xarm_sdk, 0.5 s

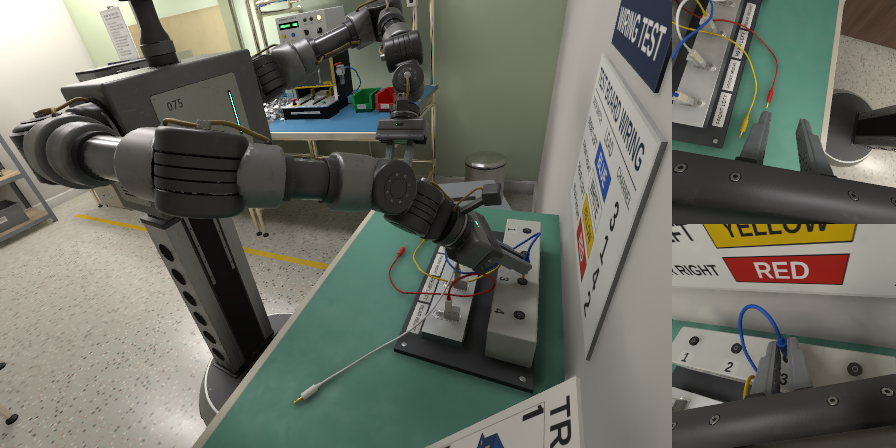R 763 38 913, 72 37 -59, 46 -89 0, 10. L 475 202 972, 6 -57 -82, -100 -10 0, 30. Base. Camera 799 -474 1309, -53 67 -52, 83 53 -15
right.set_servo_cartesian([762.9, 38.2, 913.3, 179.6, -53.7, 27.6])
right.set_gripper_position(75)
left.set_servo_cartesian([475.0, 201.7, 971.6, -179.8, -35.1, -84.7])
left.set_gripper_position(230)
base.move(0.0, 0.0, 0.0)

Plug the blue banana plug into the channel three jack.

right.set_servo_cartesian([761.6, 38.1, 900.8, 179.5, -53.7, 27.7])
right.set_gripper_position(0)
left.set_servo_cartesian([475.0, 201.6, 971.7, -179.8, -35.1, -84.7])
